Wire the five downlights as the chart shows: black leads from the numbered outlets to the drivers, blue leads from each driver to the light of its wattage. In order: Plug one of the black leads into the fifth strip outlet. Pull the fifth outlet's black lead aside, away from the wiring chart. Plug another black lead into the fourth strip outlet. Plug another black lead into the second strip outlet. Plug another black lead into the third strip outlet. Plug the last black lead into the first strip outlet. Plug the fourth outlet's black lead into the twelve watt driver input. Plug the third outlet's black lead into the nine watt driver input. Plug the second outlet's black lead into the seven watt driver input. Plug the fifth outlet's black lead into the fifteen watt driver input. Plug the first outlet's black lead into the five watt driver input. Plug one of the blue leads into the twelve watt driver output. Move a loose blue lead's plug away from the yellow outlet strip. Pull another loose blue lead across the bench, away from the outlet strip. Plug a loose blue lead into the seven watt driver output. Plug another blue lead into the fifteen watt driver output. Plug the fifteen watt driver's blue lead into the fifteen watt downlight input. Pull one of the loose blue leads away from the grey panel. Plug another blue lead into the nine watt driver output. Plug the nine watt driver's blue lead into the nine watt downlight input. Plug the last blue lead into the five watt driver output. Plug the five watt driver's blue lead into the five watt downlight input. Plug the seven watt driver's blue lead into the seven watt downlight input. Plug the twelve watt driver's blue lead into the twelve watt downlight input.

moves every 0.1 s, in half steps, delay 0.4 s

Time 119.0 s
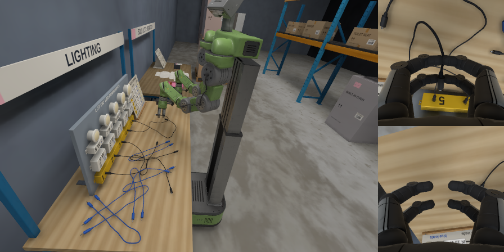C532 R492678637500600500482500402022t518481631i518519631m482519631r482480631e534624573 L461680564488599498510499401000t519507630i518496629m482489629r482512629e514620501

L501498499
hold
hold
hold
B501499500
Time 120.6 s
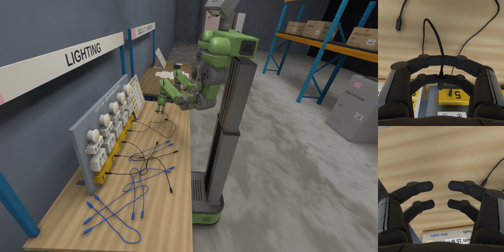C532 R488678639500600500482500402022t518481631i518519631m482519631r482480631e530624575 L458677572486599500500500400000t519507630i518496629m482489629r482512629e510619507

B508495500
B507496500
B506496500
B505497500
B504497500
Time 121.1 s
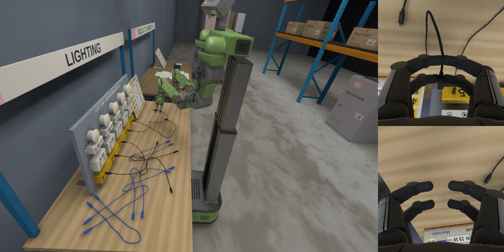C532 R484678643500600500482500402022t518481631i518519631m482519631r482480631e526624579 L454677575486599500500500400000t519507630i518496629m482489629r482512629e505619511

Lt500486490 B503498500
hold
hold
B502499500
B504497500
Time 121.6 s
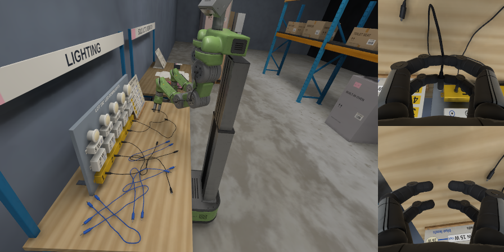C532 R480678645500600500482500402022t518481631i518519631m482519631r482480631e523624581 L450677577486599500500500400000t519507630i518496629m482489629r482512629e502619513

B505496500
B506496500
B508495500
B508495500
B508495500
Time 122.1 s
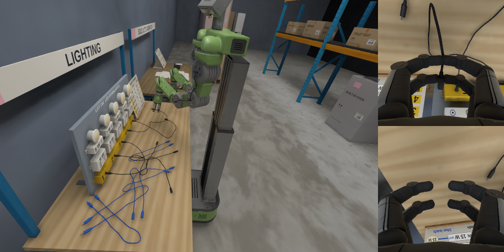C532 R479677645500600500482500402022t518481631i518519631m482519631r482480631e521624582 L449677578486599500500500400000t519507630i518496629m482489629r482512629e500619514

B507495500
B506496500
B505497500
B504498500
hold
